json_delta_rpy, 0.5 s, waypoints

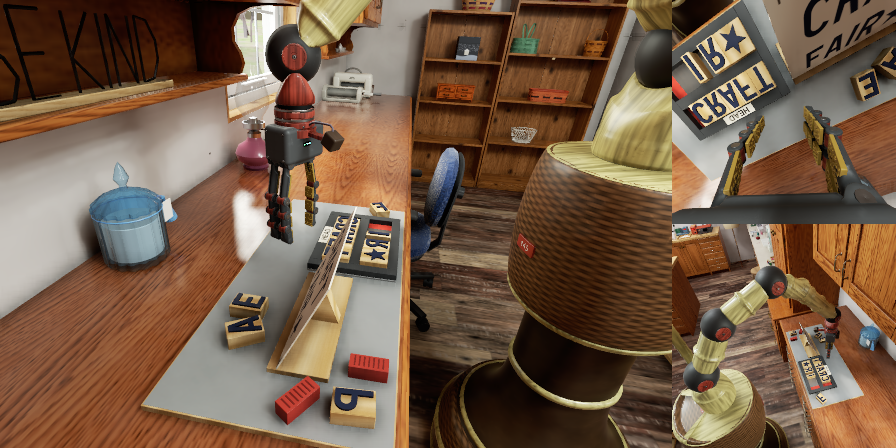R 681 48 89, -1 0 -100, 64 77 -1, 64. Camera 656 652 396, -7 -89 -45, -100 6 4

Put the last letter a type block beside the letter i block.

{"arm": {"position": {"x": 60.6, "y": 109.2, "z": -1.0}, "rotation": {"roll": 0.2, "pitch": -0.3, "yaw": -21.0}}}
